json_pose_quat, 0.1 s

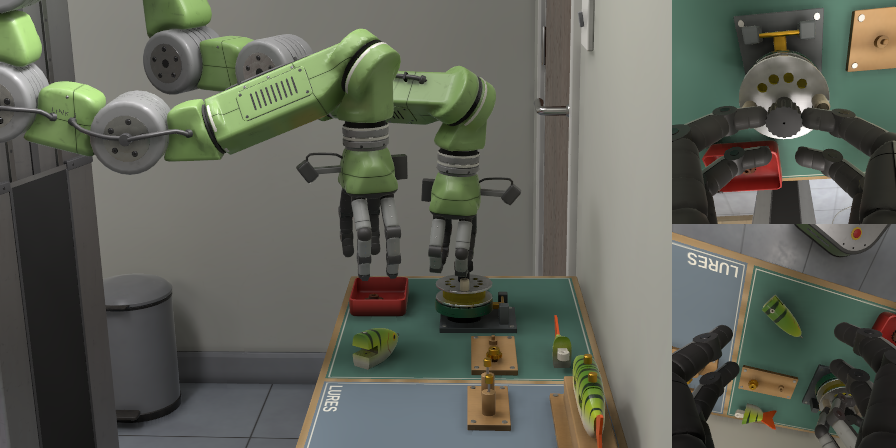R 492 -30 926, 0 0 -100, -57 82 0, 86, tips 19 -51 146, 18 51 146, -18 51 147, -18 -51 147. L 550 141 858, -7 -1 -100, 19 -98 0, 23, tips 18 20 131, 18 -20 131, -18 -18 130, -18 18 131. Base. Camera 1024 -1315 1359, -40 88 -27, 92 40 -4
{"right": {"position": [0.492, -0.030, 0.926], "rotation": [0.000, 0.296, -0.955, 0.000], "gripper": 0.086, "thumb": [0.019, -0.051, 0.146], "index": [0.018, 0.051, 0.146], "middle": [-0.018, 0.051, 0.147], "ring": [-0.018, -0.051, 0.147]}, "left": {"position": [0.550, 0.141, 0.858], "rotation": [0.003, 0.995, 0.095, -0.034], "gripper": 0.023, "thumb": [0.018, 0.020, 0.131], "index": [0.018, -0.020, 0.131], "middle": [-0.018, -0.018, 0.130], "ring": [-0.018, 0.018, 0.131]}, "base": [0.000, 0.000, 0.000]}

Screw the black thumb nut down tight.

{"left": {"position": [0.549, 0.139, 0.858], "rotation": [0.006, 0.989, 0.142, -0.035], "gripper": 0.027, "thumb": [0.018, 0.022, 0.131], "index": [0.018, -0.021, 0.131], "middle": [-0.018, -0.013, 0.130], "ring": [-0.018, 0.013, 0.131]}}
